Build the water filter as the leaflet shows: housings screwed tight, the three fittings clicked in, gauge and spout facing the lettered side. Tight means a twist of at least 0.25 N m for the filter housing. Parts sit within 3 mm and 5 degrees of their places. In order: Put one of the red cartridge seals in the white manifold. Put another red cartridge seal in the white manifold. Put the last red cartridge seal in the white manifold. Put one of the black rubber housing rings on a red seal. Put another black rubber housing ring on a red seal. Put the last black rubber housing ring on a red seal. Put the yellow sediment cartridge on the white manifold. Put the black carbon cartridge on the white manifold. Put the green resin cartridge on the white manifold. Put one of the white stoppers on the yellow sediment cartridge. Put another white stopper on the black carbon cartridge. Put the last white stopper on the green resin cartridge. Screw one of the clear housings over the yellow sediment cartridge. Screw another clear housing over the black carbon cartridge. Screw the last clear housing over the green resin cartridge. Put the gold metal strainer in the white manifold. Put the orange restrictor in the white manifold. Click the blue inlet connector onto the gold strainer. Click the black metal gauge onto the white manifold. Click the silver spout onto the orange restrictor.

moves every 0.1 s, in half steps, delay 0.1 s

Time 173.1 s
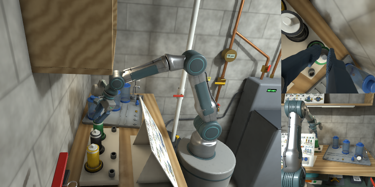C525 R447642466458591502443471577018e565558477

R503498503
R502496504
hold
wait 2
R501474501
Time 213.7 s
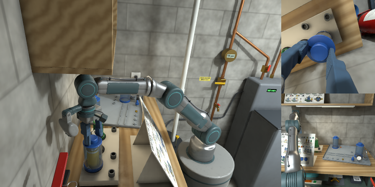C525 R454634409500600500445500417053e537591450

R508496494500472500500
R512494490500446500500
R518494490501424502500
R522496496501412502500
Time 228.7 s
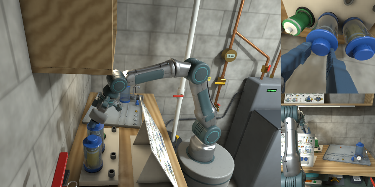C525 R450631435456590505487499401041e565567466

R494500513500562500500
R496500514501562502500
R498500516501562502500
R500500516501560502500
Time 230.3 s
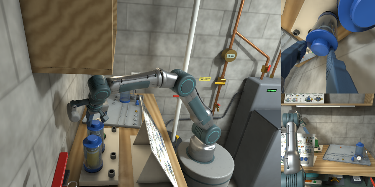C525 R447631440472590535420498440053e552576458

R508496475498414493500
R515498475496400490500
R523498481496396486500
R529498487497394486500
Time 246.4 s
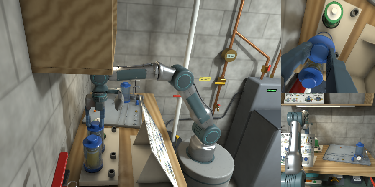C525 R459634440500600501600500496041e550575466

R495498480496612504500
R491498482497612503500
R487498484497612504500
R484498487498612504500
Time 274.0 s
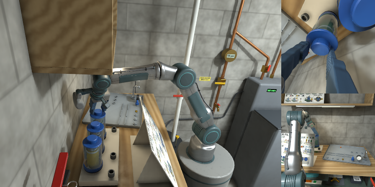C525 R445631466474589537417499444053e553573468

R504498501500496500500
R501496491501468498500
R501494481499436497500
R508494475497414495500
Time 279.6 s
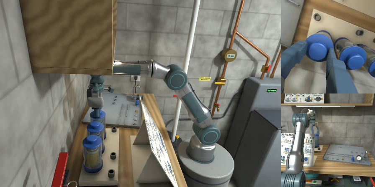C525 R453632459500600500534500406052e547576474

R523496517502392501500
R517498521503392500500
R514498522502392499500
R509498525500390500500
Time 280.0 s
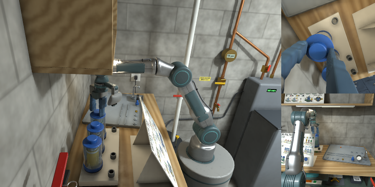C525 R457633463500600500592500461052e551573476

R506496525500390500500
R500496526502392500500
R493498525502392500500
R489498521500392500500
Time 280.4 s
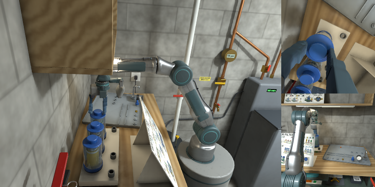C525 R457632468500600500591500541052e551573478

R485498517500394500500
R486498509501406501500
R487500502503422500479
R493500499502454499500
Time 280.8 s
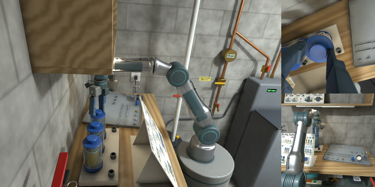C525 R453633471500600500538500592052e547576478

hold
hold
hold
hold
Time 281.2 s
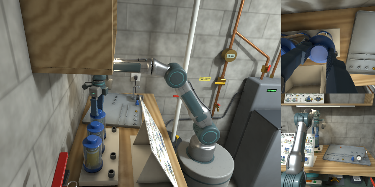C525 R452633471501600500526500597041e546576478

R504498501499506502500
R508498500499532502500
R513498496499562502500
R516498492498588501500
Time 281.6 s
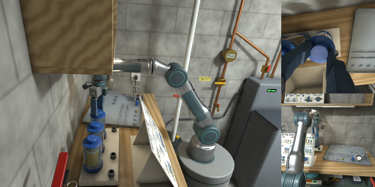C525 R453633471500600500542500591041e548575478

R518498488498602501500
R516498484498608501500
R512498482497608500500
R508498479497608501500
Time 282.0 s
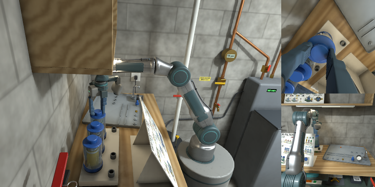C525 R456633468500600501593499536041e550574477

R503498480498608501500
R499498480498608502500
R495498481498608502500
R491498482499608503500
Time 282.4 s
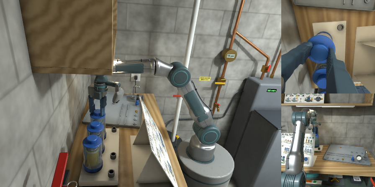C525 R456633463501600501589499455041e548575475

R488498484498608504500
R483498488499608504500
R483498493501606503500
R484498498501594503500
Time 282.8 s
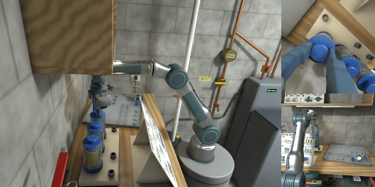C525 R453633461501600499528499404041e545578474

R488498500502576502512
R492498502502544504500
hold
hold
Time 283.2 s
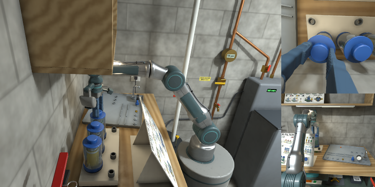C525 R450633460500600499482499402051e543579474

R504496501500494500500
R509494496500468500500
R515494493500436500500
R524494498500412500500
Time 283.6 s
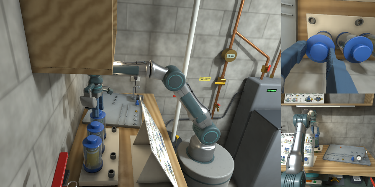C525 R451633460500600500499500400053e544578473

R526496506500398500500
R526496513500392500500
R521498517500392500500
R517496521502392501500
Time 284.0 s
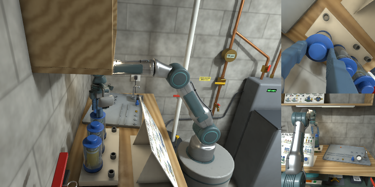C525 R456633461500600500569500427053e550574475

R514496522501392502500
R511496524502390499500
R506498525502390499500
R498498526500392500500
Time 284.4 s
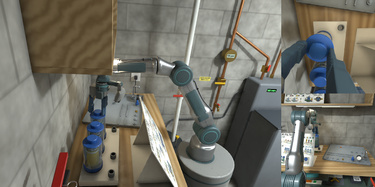C525 R458633466500600500600500502053e552573477

R495496526500392500500
R489498521502392501500
R485498517502394501500
R483500509501406499500
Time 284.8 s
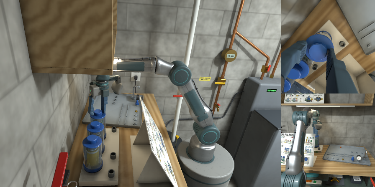C525 R455633470500600500567500574053e549574478

R487500502500422500478
R493500499501454502500
R500496500
hold
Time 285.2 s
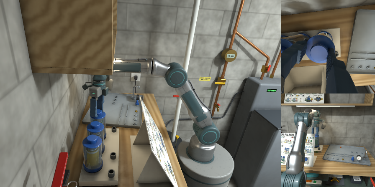C525 R452633471500600500526500597045e547576478

hold
hold
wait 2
R508498500500532500500
R514498496500566500500
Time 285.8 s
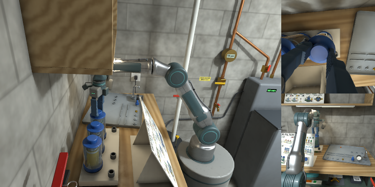C525 R453633471500600500529500596041e547576478

R516498492498590501500
R517498489498602501500
R516498484498608501500
R512498482497608500500
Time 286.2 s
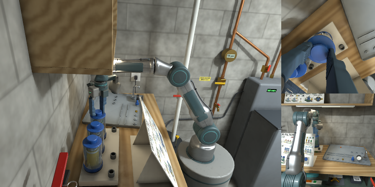C525 R456633469500600501584500554041e550574477

R508498479497608501500
R503498480498608501500
R499498480498608502500
R495498481498608502500
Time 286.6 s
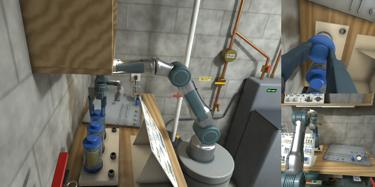C525 R456633464501600501597499475041e549574475

R489498483499608503500
R488498484499608503500
R483498488499608504500
R483498493499606504500
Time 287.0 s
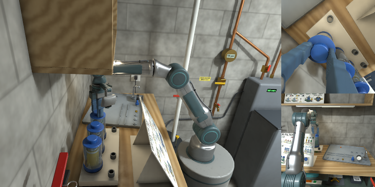C525 R454634461501600500547499412041e546577474

R484498498501594503500
R486498499502576502512
R492498502502544502500
hold
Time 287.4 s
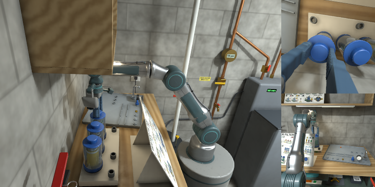C525 R450634460501600499484499401041e543579474

hold
R504496501500494502500
R511494496500468502500
R517492493500436500500
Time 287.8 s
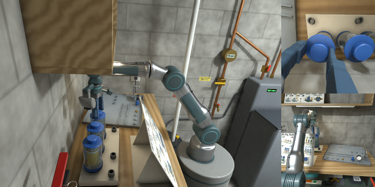C525 R450634460500600500486500401053e544578474

R522494498500412500500
R524496506500398500500
R526496513500392500500
R523498518500392500500
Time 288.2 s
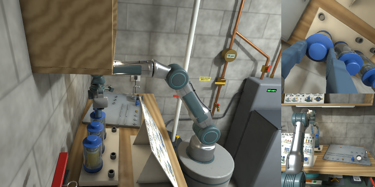C525 R454633460500600500552500415053e549575474

R519498522500392500500
R514496522502392499500
R509496525502392499500
R504498526500390500500
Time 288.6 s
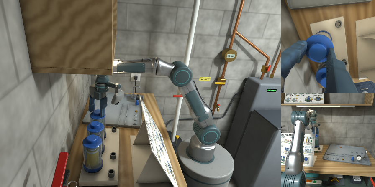C525 R457633464500600500598500481053e551573476

R498498526500390500500
R495498524502392500500
R491498520502392501500
R485496517502394501500
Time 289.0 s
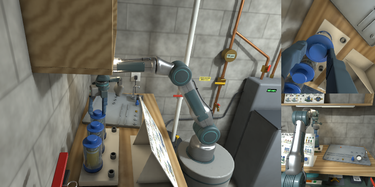C525 R456633469500600500581500559053e550574478

R483498509500406500500
R487502502500422500478
R493500499501454502500
R500496500
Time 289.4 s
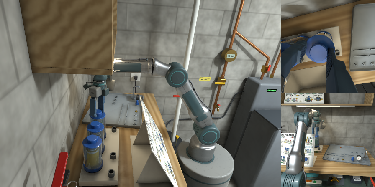C525 R453634471500600500528500596049e547576478

hold
R504496501500506500500
R508496498500534500500
R513496496500564500500
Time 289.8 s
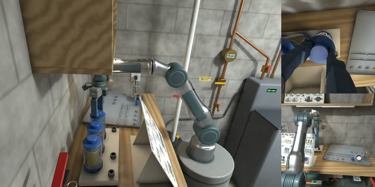C525 R453634471500600500530500595041e547576478

R516496492498588501500
R517496489498602501500
R516496484498608501500
R512496482499608502500
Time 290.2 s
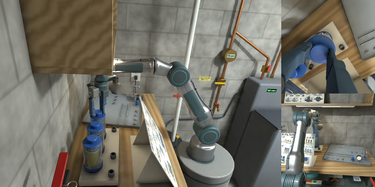C525 R456634469500600501584500554041e550574477

R507496481497608501500
R503496480498608501500
R499496480498608502500
R495496481498608502500
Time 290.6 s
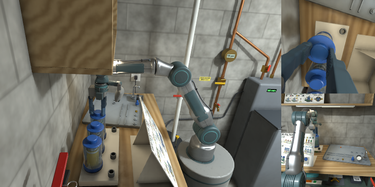C525 R456634464501600501597499475041e549574475

R489496483499608503500
R486496485498608504500
R485496490499608504500
R483496493499606504500
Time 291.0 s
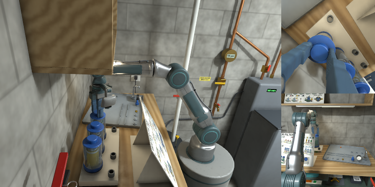C525 R454634461501600500547499412041e546577474

R484496498501594503500
R488496500502576502511
R492496502502544502500
hold
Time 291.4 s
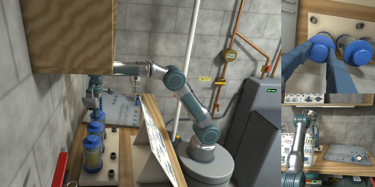C525 R450634460501600499484499401043e543579474

R502498502500500502500
R506496501500494502500
R512494498500468502500
R517494493500436500500
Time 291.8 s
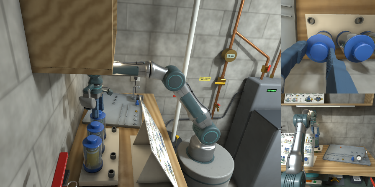C525 R450634460500600500486500401053e544578474

R522494496500412500500
R524496506500398500500
R524496512500392500500
R523498518500392500500
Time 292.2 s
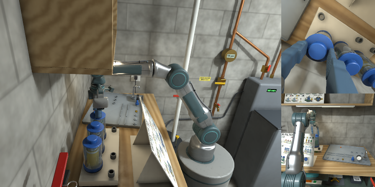C525 R454633460500600500552500415053e549575474

R519498522500392500500
R514496522503392500500
R508496523503390501500
R506498525502390499500
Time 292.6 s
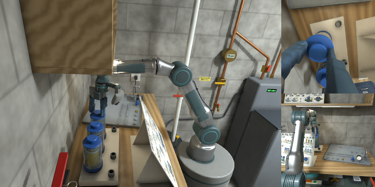C525 R457633464499600500598500481053e552573476

R500498526500392498500
R495498526500392500500
R489498521502392501500
R485498517502394501500
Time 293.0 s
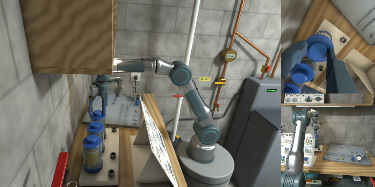C525 R456634470500600499581500559053e550574478

R483498509500406500500
R485500503500422500479
R493500499501454502500
hold
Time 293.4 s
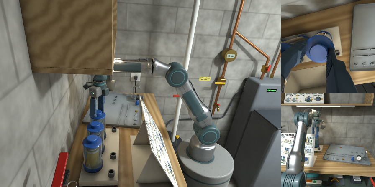C525 R452634471500600499528500596053e547576478

hold
hold
hold
hold
hold
